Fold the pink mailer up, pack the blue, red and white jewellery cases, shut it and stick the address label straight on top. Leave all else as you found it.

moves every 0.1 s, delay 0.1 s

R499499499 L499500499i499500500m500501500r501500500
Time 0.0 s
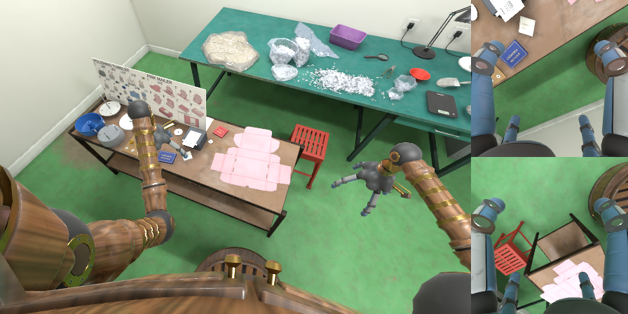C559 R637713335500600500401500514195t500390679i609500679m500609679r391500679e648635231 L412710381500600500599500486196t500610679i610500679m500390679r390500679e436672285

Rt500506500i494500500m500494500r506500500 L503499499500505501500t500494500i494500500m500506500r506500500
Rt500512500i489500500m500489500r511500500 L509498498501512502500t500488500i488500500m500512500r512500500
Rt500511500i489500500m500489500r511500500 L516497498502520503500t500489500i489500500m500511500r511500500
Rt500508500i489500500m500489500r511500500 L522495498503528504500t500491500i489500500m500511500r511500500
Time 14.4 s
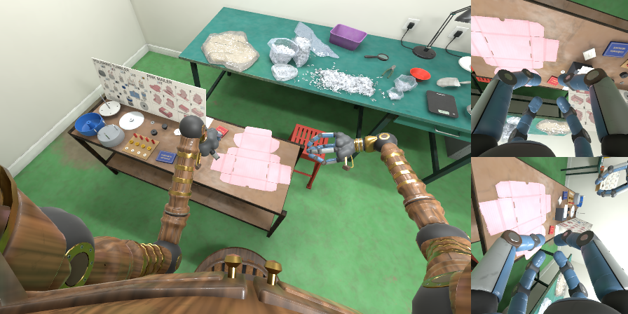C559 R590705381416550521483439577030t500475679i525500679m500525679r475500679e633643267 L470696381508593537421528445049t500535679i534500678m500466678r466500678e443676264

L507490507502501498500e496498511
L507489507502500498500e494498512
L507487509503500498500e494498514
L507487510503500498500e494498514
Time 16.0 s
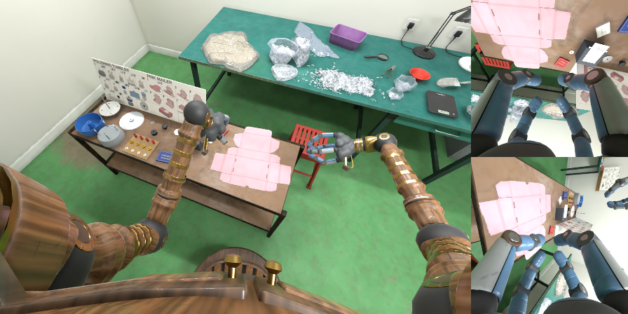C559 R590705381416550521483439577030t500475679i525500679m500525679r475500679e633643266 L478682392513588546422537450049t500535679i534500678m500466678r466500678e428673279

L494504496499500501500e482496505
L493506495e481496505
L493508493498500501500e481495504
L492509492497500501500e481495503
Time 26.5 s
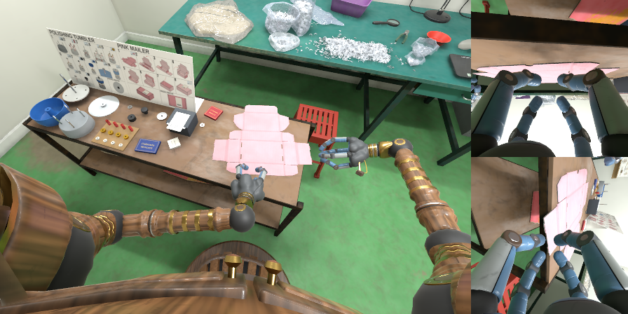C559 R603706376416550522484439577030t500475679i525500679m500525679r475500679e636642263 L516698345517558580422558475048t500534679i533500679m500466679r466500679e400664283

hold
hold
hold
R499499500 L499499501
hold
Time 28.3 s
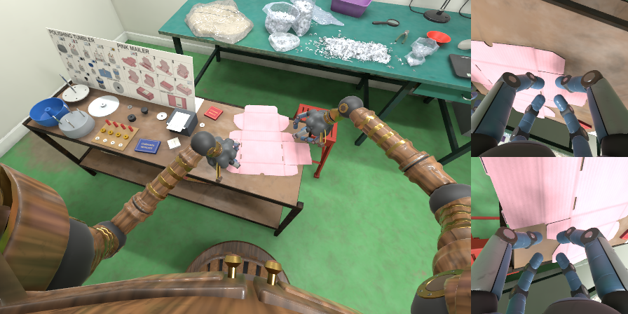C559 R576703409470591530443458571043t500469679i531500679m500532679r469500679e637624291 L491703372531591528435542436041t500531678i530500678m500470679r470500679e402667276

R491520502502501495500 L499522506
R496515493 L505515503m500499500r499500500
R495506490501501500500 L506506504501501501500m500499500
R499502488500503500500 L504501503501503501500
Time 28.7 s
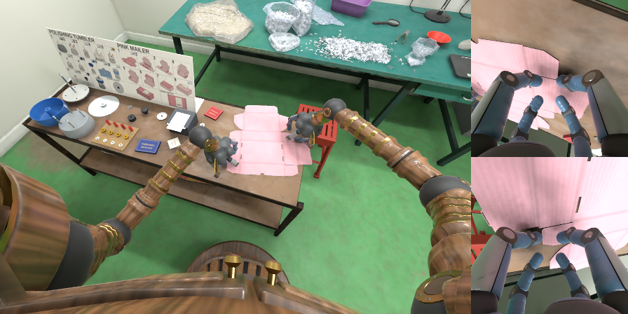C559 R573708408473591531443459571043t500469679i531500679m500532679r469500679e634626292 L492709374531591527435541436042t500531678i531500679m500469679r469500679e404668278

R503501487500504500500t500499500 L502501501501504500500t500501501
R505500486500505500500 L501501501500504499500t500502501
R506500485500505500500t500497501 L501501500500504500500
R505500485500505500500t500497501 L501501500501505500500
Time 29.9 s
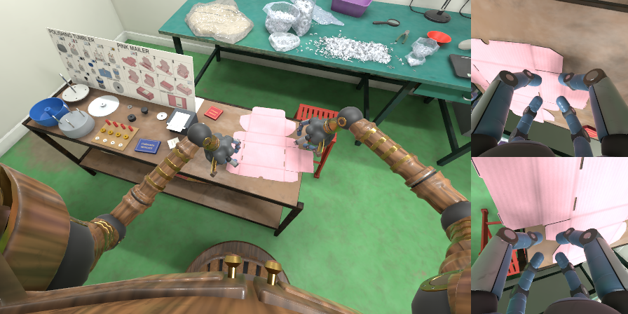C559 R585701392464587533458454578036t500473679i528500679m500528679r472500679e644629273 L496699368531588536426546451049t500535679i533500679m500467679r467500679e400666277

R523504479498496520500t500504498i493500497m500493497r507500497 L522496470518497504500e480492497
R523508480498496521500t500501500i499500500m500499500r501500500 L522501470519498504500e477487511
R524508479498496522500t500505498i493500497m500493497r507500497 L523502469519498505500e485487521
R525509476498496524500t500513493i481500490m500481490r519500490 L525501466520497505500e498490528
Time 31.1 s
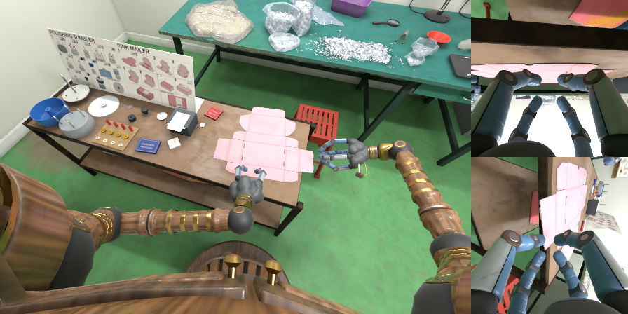C559 R603706374416550523485438577029t500475679i525500678m500524678r475500678e638641260 L515699344517558580422558475048t500534679i533500679m500466679r466500679e399663285

R493511506 L501507503500498500500
R488517509500499500500 L502511505500498500500
R484517511 L501512506500498500500
R480512509 L500508504
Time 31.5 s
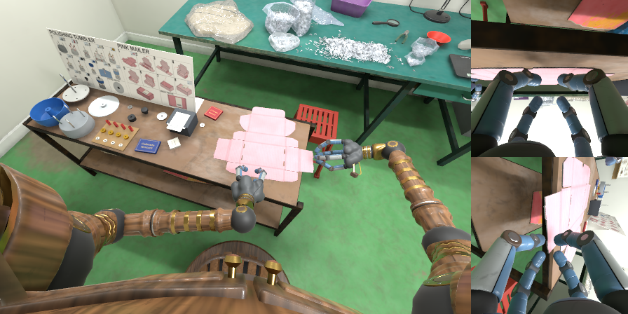C559 R598713378416550522484439577029t500475679i525500678m500524678r475500678e634643267 L516703346514558580423558472048t500534679i533500679m500466679r466500679e402665284

R479505505500500499500 L500503501
R483501502e498501503
R487499501
R493498501
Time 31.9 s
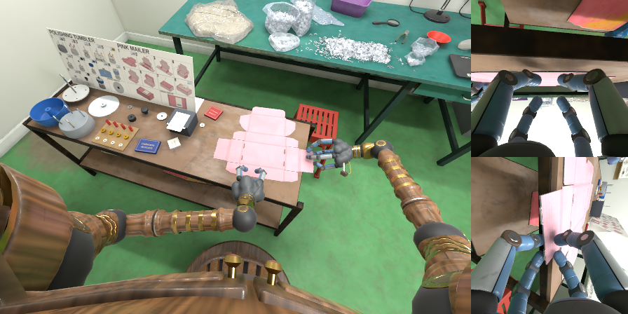C559 R591714380416550522483439577029t500475679i525500678m500524678r475500678e632644268 L516704347514558580423558472048t500534679i533500679m500466679r466500679e402665284

hold
hold
Rt500503500i498500501m500498501r502500501
Rt500506500i496500501m500496501r504500501
Ri495500500m500495500r505500500
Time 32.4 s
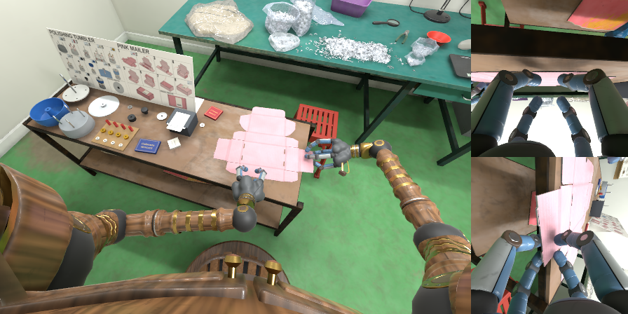C559 R590714380416550522483439577025t500478679i524500679m500523680r476500679e632644267 L516704347514558580423558472048t500534679i533500679m500466679r466500679e402665284

Rt500506499i494500499m500494499r506500499
Rt500506499i494500499m500494499r506500499
Rt500501500i495500500m500499500r505500500
Rt500499500i500500499r505500500
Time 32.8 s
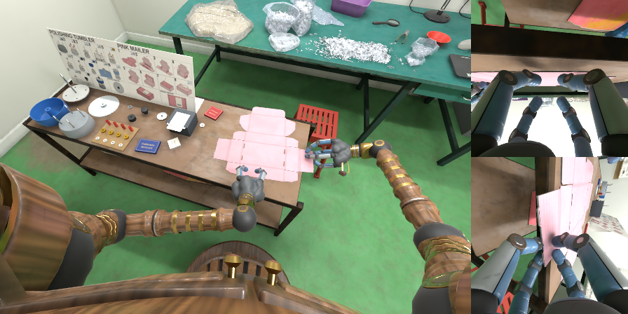C559 R590714380416550522483439577016t500483679i519501680m501519680r483500679e632644267 L516704347514558580423558472048t500534679i533500679m500466679r466500679e402665284

Ri500499499r505500500
Rr506500499
Rt500504498i494499498m499493497r506500497
Rt500512494i483499491m499482490r516500490
Rt500518489i473500483m499473483r525501482
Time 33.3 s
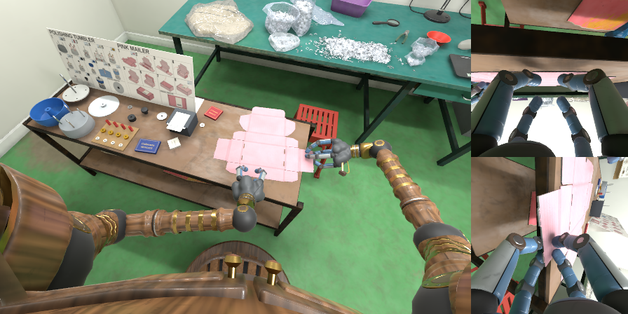C559 R590714380416550522483439577015t500483678i518501679m501518679r487499679e632644268 L516704347514558580423558472048t500534679i533500679m500466679r466500679e402665284

R500499499t500518489i472499481m498472481r526501480
R500496499500500500500t500515490i475497483r525501482
R499491499500500501500m497475483
R498482499500500501500
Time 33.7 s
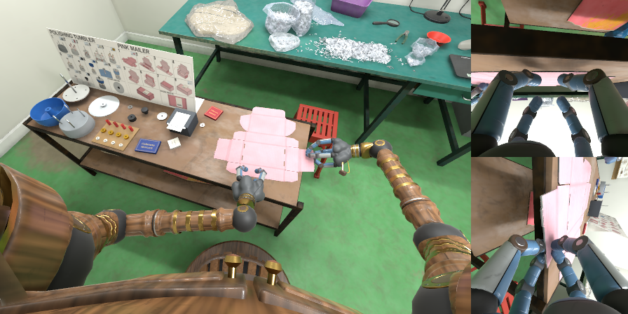C559 R590713380415549522484438577005t500489675i513503676m503513677r490500676e632644267 L516704347514558580423558472048t500534679i533500679m500466679r466500679e402665284

R497473500500500502500t500513492i477498485r523500484
R496468500501500503500t500508496i485498491m498484490r516500490e507495496
R495468500501500503500t500507496m498485491r515500491e507495496
R496469500501500503500t500508495i484498490m498484490r516500489e506496497
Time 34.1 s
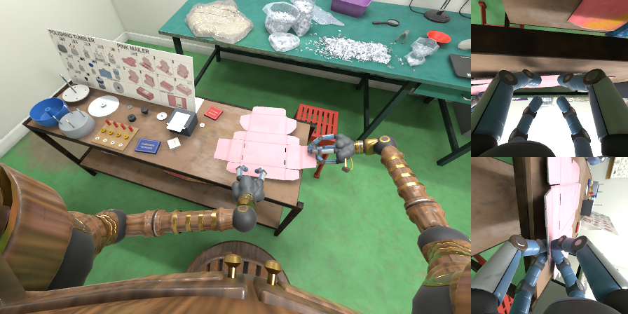C559 R589700380414545523487437577004t500489676i512502676m502512676r490500676e635643264 L516704347514558580423558472048t500534679i533500679m500466679r466500679e402665284

R496471500501499504500t500508495i485499491m498485491r515500490e504497499
R497477499501499503500e503498500
R497484499501500502500e502498500
R498492499e500499501 L500500504
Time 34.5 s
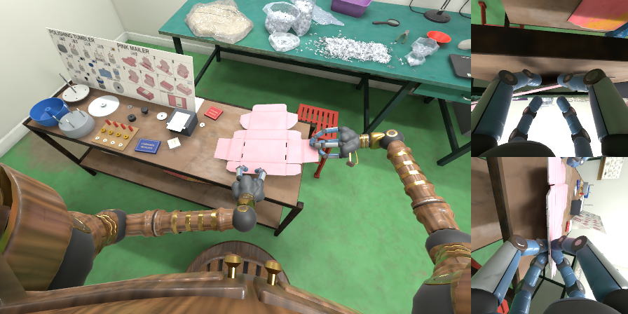C559 R588690380412542523489436576004t500489676i512502676m502513676r490500676e637642262 L516704347514558580423558472048t500534679i533500679m500466679r466500679e402665284

R499497499 L501501509
L502502516
L503502521
L502501518e506504497
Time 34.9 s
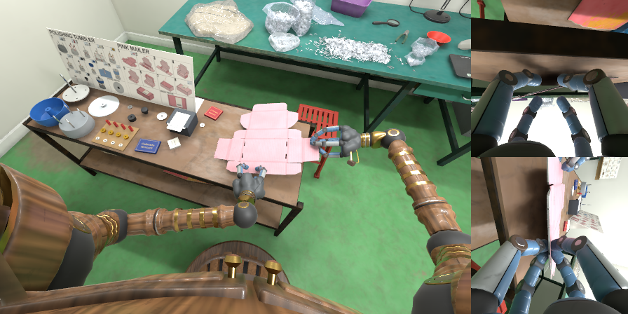C559 R587689380412541523490435576004t500489676i512502676m502513676r490500676e637642262 L517705354514558580423557472048t500534679i533500679m500466679r466500679e404666284

L501500512e504503497
L499500506501499499500
Rr515500491
Rt500510494i482498488m499482488r518500488
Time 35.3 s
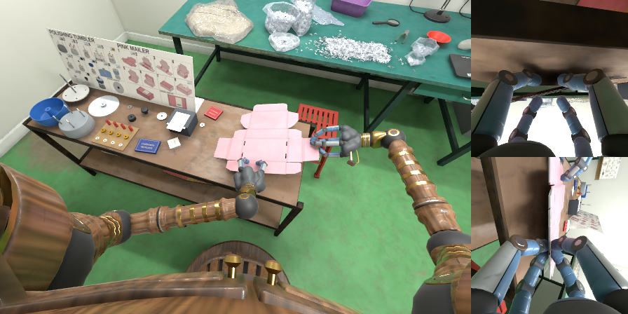C559 R587689380412541523490435576004t500489676i512502676m502513676r490499676e637642262 L518705357514557581424558472048t500534679i533500679m500466679r466500679e405666283

Rt500508496i485498491m499485491r515500491
L500499499
Rt500510494i482499488m499482488r518500489
Rt500508495i484499490m499484490r516500490 L500499499
Ri485499490r515500490 L500499498
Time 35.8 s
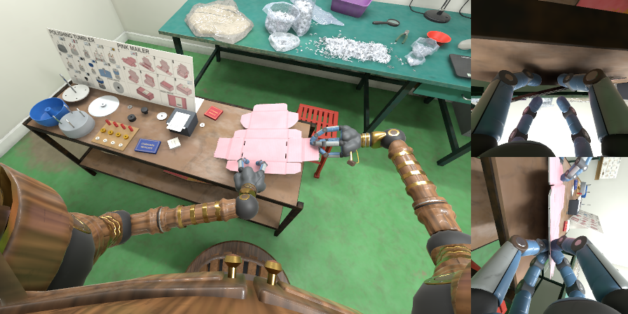C559 R587689380412541523490435576004t500489676i512502676m502512676r490500676e637642262 L518705357514557581424558472048t500534679i533500679m500466679r466500679e405666283

hold
Rr515500491
L499499500
hold
R499501499
R500506499 L499499500499500500500
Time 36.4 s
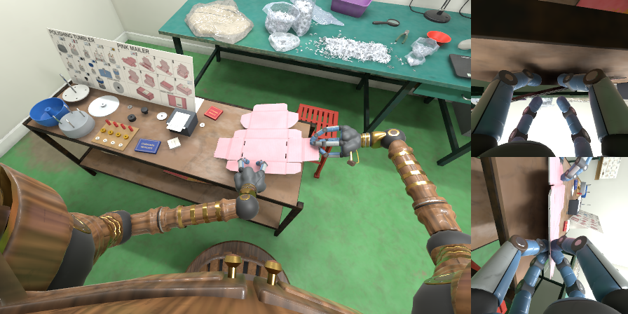C559 R587689380412541523490435576004t500489676i512502676m502512676r490500676e637642262 L518705357514557581424558472048t500534679i533500679m500466679r466500679e405666283

R501513499
R502521499m498485490 L500500500498501500500
R503526499 L500500501498501501500
R503527499500500500500e493502511 L499500501498500501500
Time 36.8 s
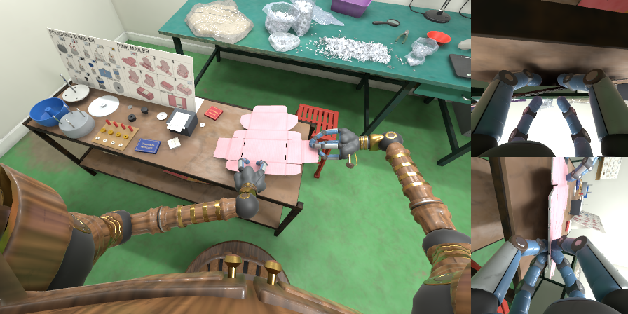C559 R588697380412541523490435576004t500489676i512502676m501512676r490499676e634644264 L518705357514559579423557471048t500534679i533500679m500466679r466500679e406666284

R503523499i484498490m499484490r517500490 L499500500498500500500
R502516499t500511493i481498487m499481487r519500487 L499499500498500500500
R500508499t500505497i490499494m499490494r510500494 L499499500
R500502499t500501500i500501500m500500501r500501500
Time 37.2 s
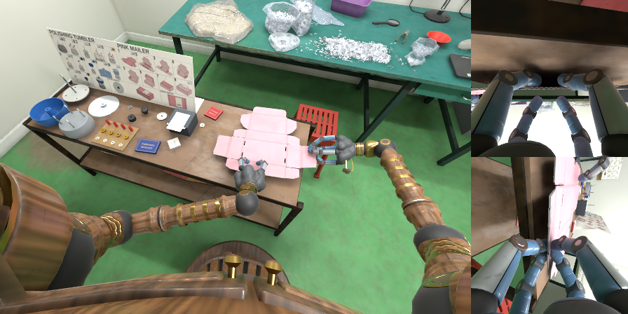C559 R590706380411540523490435576004t500489676i512502676m501512676r490499676e632645267 L518705357514562578423556469048t500534679i533500679m500466679r466500679e406667283

Rt500499500i501500500m500501500r499500500
Rt500498500i502500500m500502500r499500500
Rt500498499i502499499m500502499r498500499
Rt500498499i502500499m500502499r498500499
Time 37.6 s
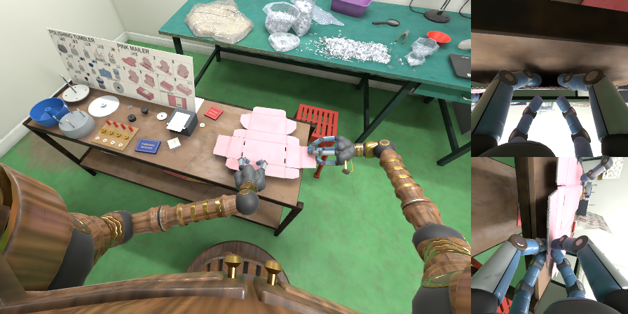C559 R590706380411541523490435576009t500486677i515503676m502515677r487499677e632645267 L518705357514562578423556469048t500534679i533500679m500466679r466500679e406667283

Rt500495501i506499501m499504501r492501501
Rt500494502i508498503m499505502r490501502
Rt500494503i506498503m499505502r492501502
Rm499504501r497501501
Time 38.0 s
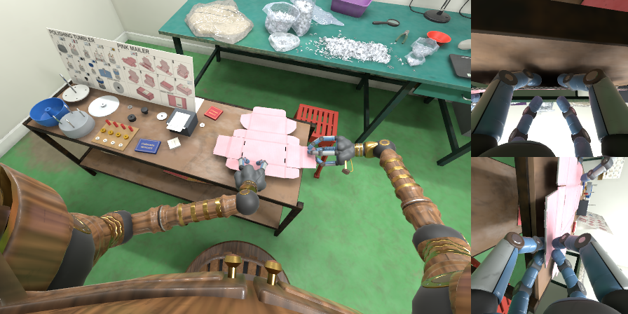C559 R590706380412541523490436576019t500481677i521501678m501519678r479499678e632645267 L518705357514562578423556469048t500534679i533500679m500466679r466500679e406667283

R502499499t500498501
R508498498500500499500
R516496496499500497500
R524495495499500495500
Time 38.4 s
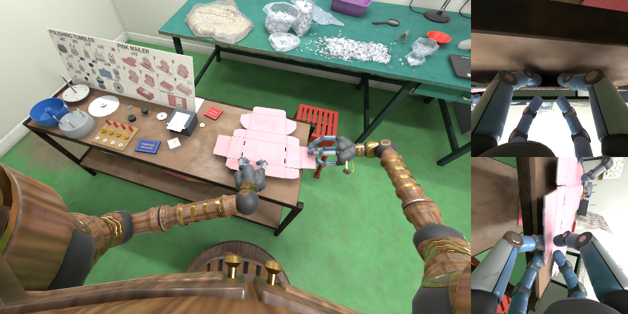C559 R593706379412542523489436576025t500478679i523500679m500522678r477500679e633644266 L518705357514562578423556469048t500534679i533500679m500466679r466500679e406667283

R520490498498499492500i499500500r501500500e516484501
R505481505497497486500
R488472513496496480500 L499499500
R471467519494495475500t500501500
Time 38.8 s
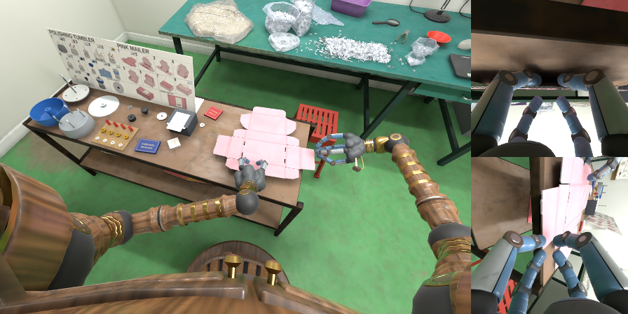C559 R598701380420557519477441578025t500478679i522500679m500522678r478500679e641635267 L518705357514562578423556469048t500534679i533500679m500466679r466500679e406667283

R459472523492494474500e513456544
R452484524491494477500e499457559
R450496523490495481500e484465564
R451503522491496483500e472473564
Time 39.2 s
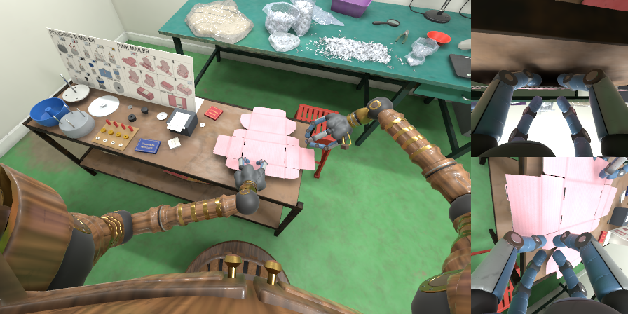C559 R581693390444583504453464581024t500479679i522500679m500522678r478500679e642617290 L518706358514562578423556469048t500534679i533500679m500466679r466500679e406667283

R452505521491497485500e463478561
R455505519491497486500e456480558
R457505518492497487500e450483554
R462505516493497488500e449486546
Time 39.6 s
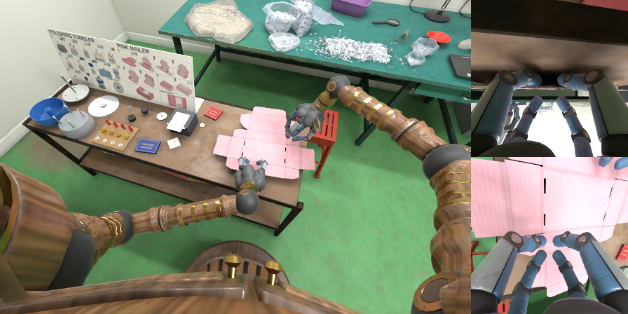C559 R560697399466593486442491581024t500479679i522500679m500522678r478500679e624608315 L518705357514562578423556469048t500534679i533500679m500466679r466500679e407667283

R469504513495498490500e454489537
R480502508497499493500
hold
R499499499
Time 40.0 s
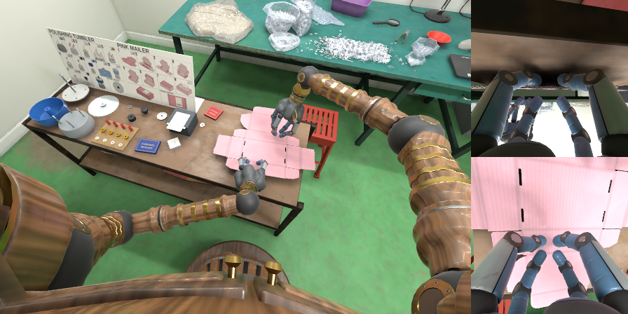C559 R551698403476595480440502580024t500479679i522500679m500522678r478500679e611605325 L519705357514562578423556469048t500534679i533500679m500466679r466500679e407667283

hold
hold
Lt500499500
R499504499
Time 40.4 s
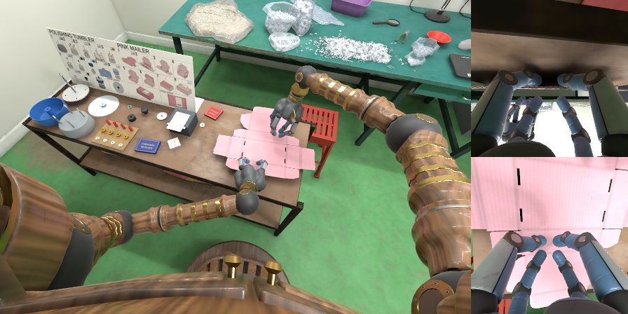C559 R551698403476595480440502580024t500479679i522500679m500522678r478500679e611605325 L518705357514562578423556469048t500534679i533500679m500466679r466500679e407667283

R498511500
R496518500
R495522500500501500500
R494524500 L500497500
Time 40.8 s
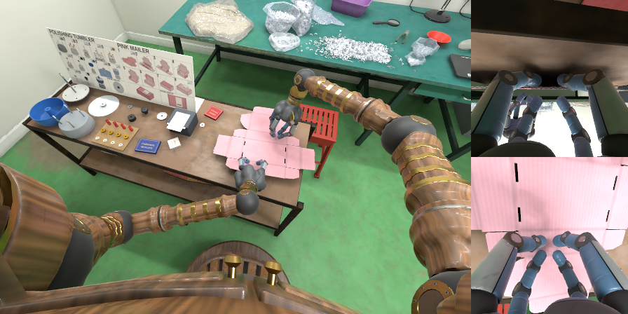C559 R550704404476595480440502580024t500479679i522500679m500522678r478500679e607609326 L518705357514562578423556469047t500533679i533500679m500466679r466500679e407667283

R495521500 L499493501
R496513499 L499481506498501500500
R498507498r495501503 L500468512497501500500
Rt500499500m500500501r494501504 L502461516498501501500t500501500
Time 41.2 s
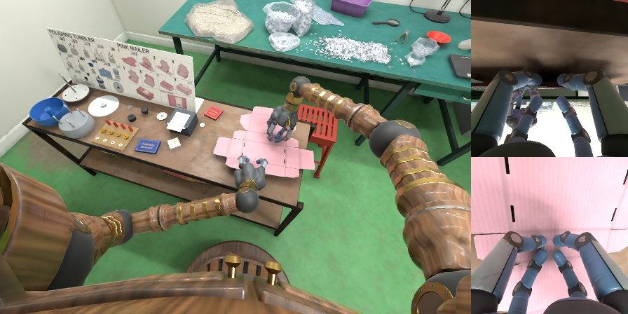C559 R549710405476595480441502581023t500479679i522500679m500522678r483499676e604611326 L518700359514563576423555469048t500533679i534500679m500466679r466500679e408667284

Rr493501504 L503460520e519506499
Rr492501505 L504462522500500500500
R499507498r490502505 L504464524t500499500
R499507498500500500500r489502506 L504467527
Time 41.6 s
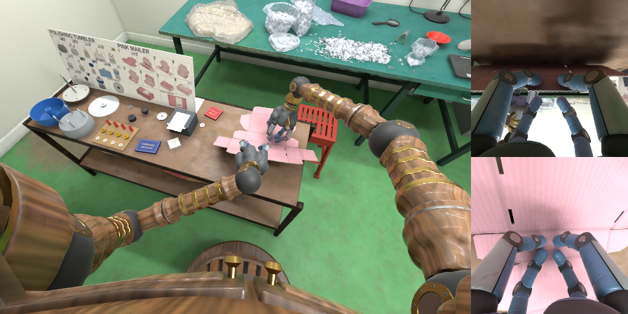C559 R549711405476595481441502581023t500478678i522500679m500521678r483499676e603611327 L520683369514565575422554468049t500535679i534500679m500466679r466500679e418670284

Rr488502506 L505471528
Rt500500501m499501502r487503507 L505477523
Rr486503507 L503483516
Rm499502502r485503508 L499499500t500498499e493497507
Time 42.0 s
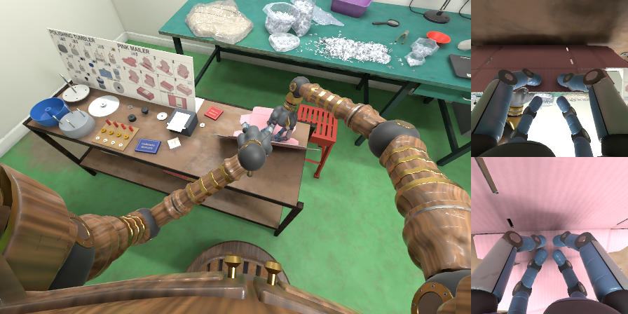C559 R549710405476595481441502581023t500478679i522500679m500521679r483499676e603611327 L522672379514565575422553468048t500534679i534500679m500466679r466500679e426670288

Rr483504507 L496516481e482500492
Rr482504508 L494528471e473499490
Rm499503501r481504508 L494534468e469495496
R499507497r480504508 L493539471
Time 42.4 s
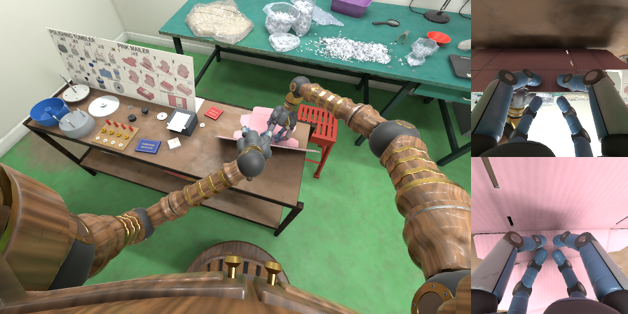C559 R549710405476595481441501581023t500478679i522500679m500521679r483499677e604611327 L520682370514564576422555469047t500533679i534500679m500466679r466500679e416669286

R499505497m499503501r479505508 L494541475
R499498496r478505509e501497501 L495538481498500500500
R500489494t500502500i498500500m500500501r485503507 L494533486497500501500t500501500
R501480490t500503499i497500499m500496499r497500502 L493525491496500501500
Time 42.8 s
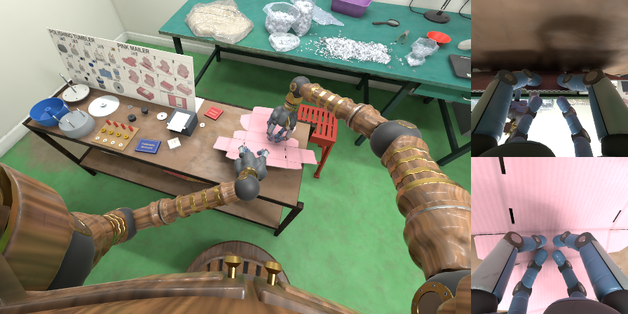C559 R549709404476595481441502581025t500478679i522500679m499523680r478502679e606610326 L518696361514564575422554469047t500533679i534500679m500466679r466500679e407666285

R500476483500500499500t500511495i486500493m501484492r518498491 L494518496496500501500
R498481469501500497500t500517490i477500486m501475485r533498481e527493488 L496511498497500500500
R494492457501500496500t500499501i503500502m500501501r502499499e528498484 L497505498498500500500
R494504459501500496500t500495503i505500503m500505503r496500503e520504485
